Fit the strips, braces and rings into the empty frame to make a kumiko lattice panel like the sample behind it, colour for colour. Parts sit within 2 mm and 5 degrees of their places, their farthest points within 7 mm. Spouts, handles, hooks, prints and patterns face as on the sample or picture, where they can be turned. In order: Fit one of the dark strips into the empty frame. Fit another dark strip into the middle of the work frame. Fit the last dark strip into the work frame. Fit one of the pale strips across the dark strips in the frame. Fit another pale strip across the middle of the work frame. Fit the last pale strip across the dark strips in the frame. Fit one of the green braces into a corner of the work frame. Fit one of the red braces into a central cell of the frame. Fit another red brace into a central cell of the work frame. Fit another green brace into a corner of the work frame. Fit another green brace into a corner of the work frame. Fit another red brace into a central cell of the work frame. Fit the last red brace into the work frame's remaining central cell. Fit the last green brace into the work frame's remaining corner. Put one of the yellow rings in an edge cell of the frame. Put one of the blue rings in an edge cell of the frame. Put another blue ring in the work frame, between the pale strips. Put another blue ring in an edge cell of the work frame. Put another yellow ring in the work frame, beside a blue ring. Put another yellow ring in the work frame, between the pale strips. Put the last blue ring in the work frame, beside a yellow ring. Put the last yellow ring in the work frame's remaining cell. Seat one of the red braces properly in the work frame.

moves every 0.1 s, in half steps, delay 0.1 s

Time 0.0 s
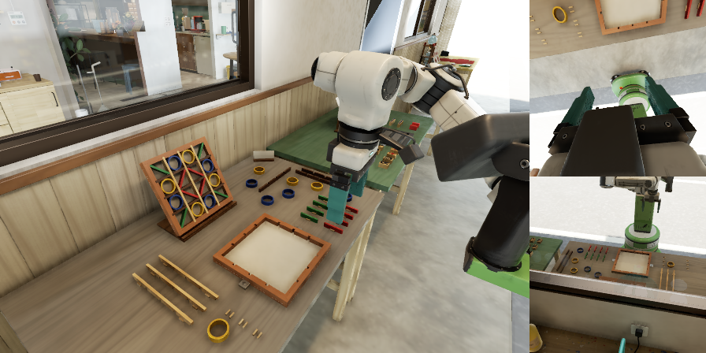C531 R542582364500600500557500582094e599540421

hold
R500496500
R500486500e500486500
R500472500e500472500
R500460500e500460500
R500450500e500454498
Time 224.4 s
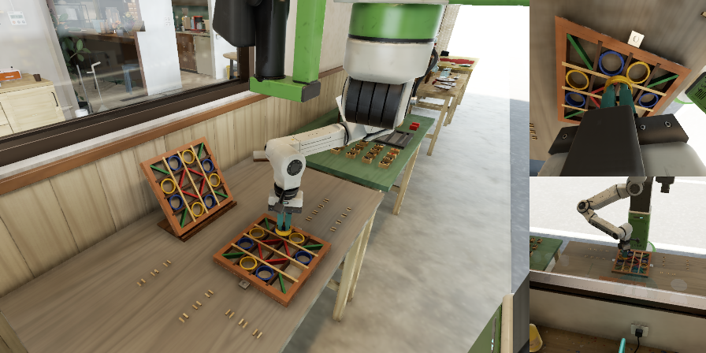C531 R519648421500600500599500490011e588579466

R519510399e460566470
R516514405e447556477
R514518425e439534492
R510520449e445516503
R506520476e462504508
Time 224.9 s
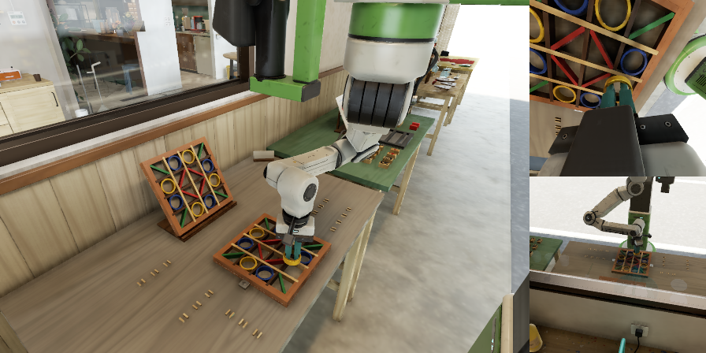C531 R524651396500600500599500490011e575593461

R501514493e476494510
R500508500e487494507
hold
hold
hold
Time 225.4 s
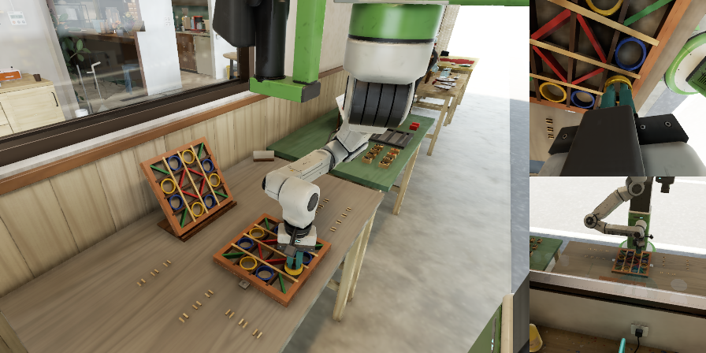C531 R524655392500600500599500490011e569593463

hold
R501502501
R500506503
R499508501
R500510500
R501512499
R500512500
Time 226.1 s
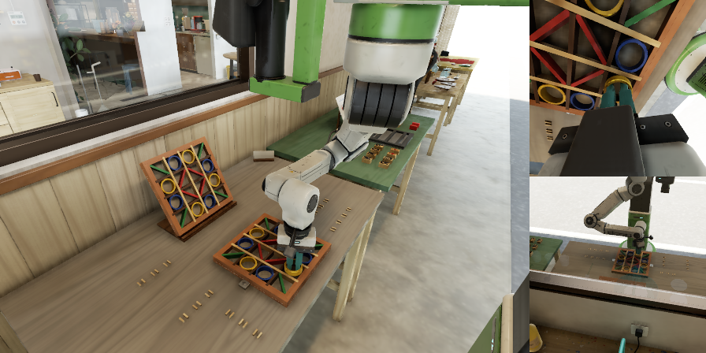C531 R524657393500600500599500490011e569593463

R500512500
R500512500
R500512500
R500514500
R500512500
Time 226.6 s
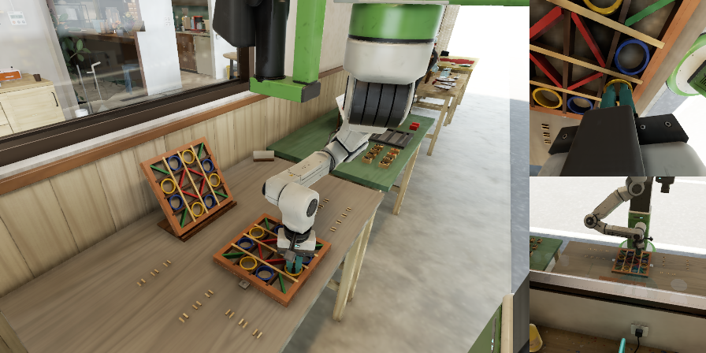C531 R524660393500600500599500490011e569593463

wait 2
R500504500500500500497
R500500500
R500500500500500500496
R500500500500500500504
R499500501500500500505
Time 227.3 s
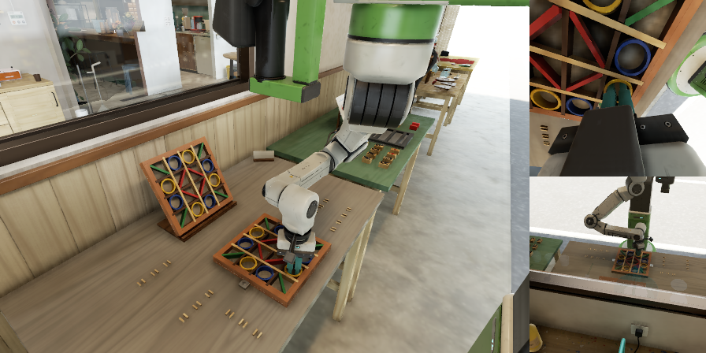C531 R524660393500600500599500490004e569593463

R500496500
R500476500e506498500
R500452503500498500500e503494503
R489438517500490500500e492478517
R478432534500480500500e481460532
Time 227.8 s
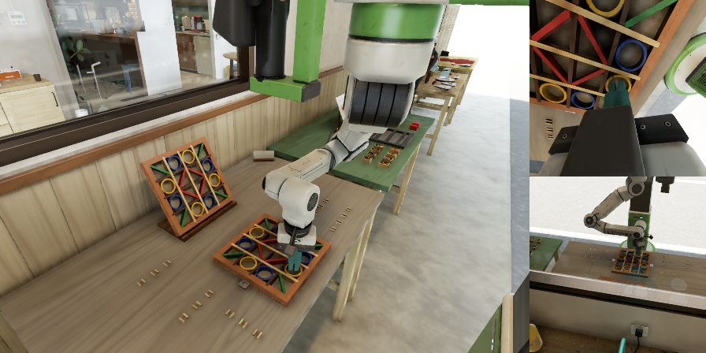C531 R523652394500600500600500493004e569591464

R465434555500470500500e477440544
R455438570500466500540e480422550
R447446576500464500540e481414549
R444456576500464500540e483416541
R440470572500462500540e482426533
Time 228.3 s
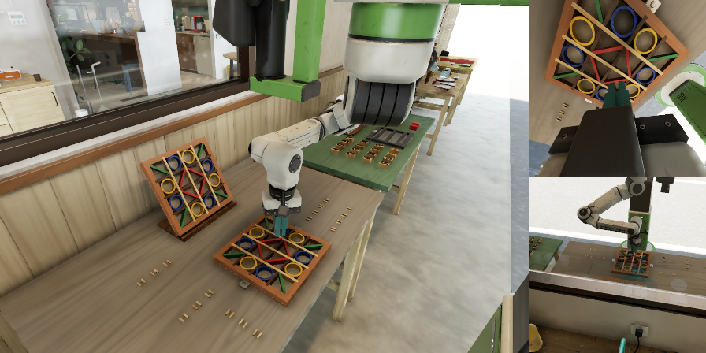C531 R512636412500600500597500523014e563571476

R437482567501462501540e477438525
R426490548501464501540e457458517
R421496525500464500540e435480507
R432500482500464500540
R448502442500464500540
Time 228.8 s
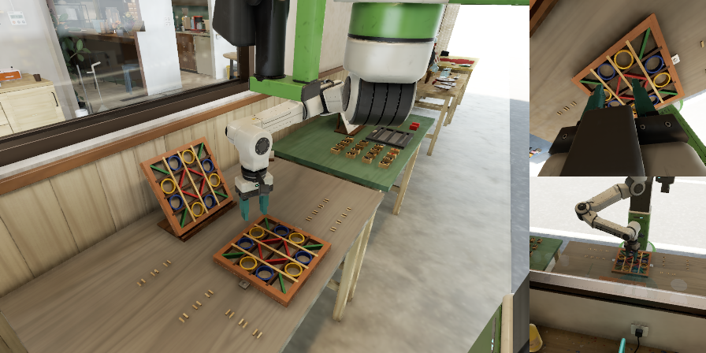C531 R493634420501600500584500554059e549562479

R465500417500464500535
R479498411500464500500
R489492407500464503500e404518467
R492484407500464503500e406518460
R498470410500464500500
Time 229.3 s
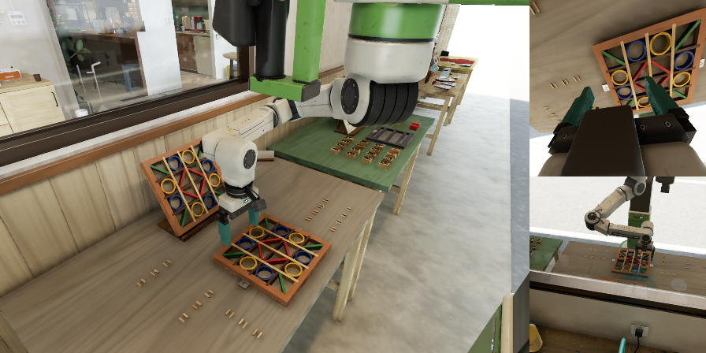C531 R487632397500600500561500579094e522566472

R499456417500464500500
R501442435500470500500
R502438458500478500500
R502460477499488499500
R500486492
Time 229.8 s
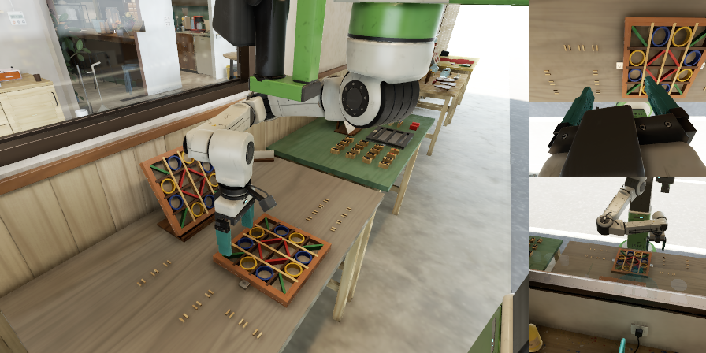C531 R487619382500600500541500591094e503561463

hold
hold
R509532517500492500460e527516515
R521562536500482500460e553522528
R532574556500476500460
